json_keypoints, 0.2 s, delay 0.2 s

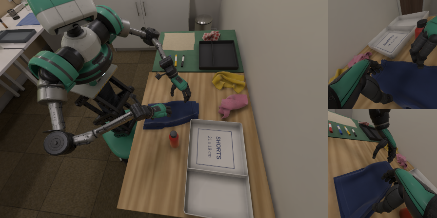R 453 -82 98, -11 15 -98, 63 78 5, 75, tips 15 2 125, 21 92 126, 4 92 125, -13 93 122, -27 90 109. L 517 68 95, -4 -18 -98, -97 22 -1, 76, tips 15 -1 125, 21 -92 126, 4 -92 126, -13 -93 122, -28 -94 107. Base. Camera 734 -510 876, -29 50 -82, 93 37 -10
{"right": {"points": [465.4, -99.8, 215.9, 422.8, -118.6, 95.4, 482.7, -44.5, 100.5], "thumb": [14.6, 1.8, 124.5], "index": [21.1, 92.4, 125.5], "middle": [4.2, 92.2, 125.1], "ring": [-12.8, 92.6, 121.5], "little": [-27.0, 90.1, 108.8]}, "left": {"points": [521.5, 88.8, 212.8, 470.5, 78.2, 94.5, 563.9, 56.8, 95.0], "thumb": [14.9, -1.3, 124.8], "index": [21.2, -92.1, 125.6], "middle": [3.5, -92.2, 125.5], "ring": [-12.5, -92.8, 121.8], "little": [-27.9, -93.6, 107.1]}, "base": [0.0, 0.0, 0.000]}

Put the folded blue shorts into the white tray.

{"right": {"points": [491.2, -97.0, 195.8, 440.3, -107.5, 76.5, 515.7, -41.3, 80.8], "thumb": [14.6, -1.1, 124.5], "index": [21.1, 94.4, 125.5], "middle": [4.2, 95.3, 125.1], "ring": [-12.8, 95.7, 121.6], "little": [-28.0, 96.1, 106.8]}, "left": {"points": [499.7, 85.1, 195.0, 449.0, 63.4, 77.2, 549.2, 55.4, 78.4], "thumb": [14.9, 0.7, 124.8], "index": [21.2, -95.3, 125.6], "middle": [3.6, -94.1, 125.5], "ring": [-12.5, -94.8, 121.8], "little": [-27.1, -94.4, 107.3]}}
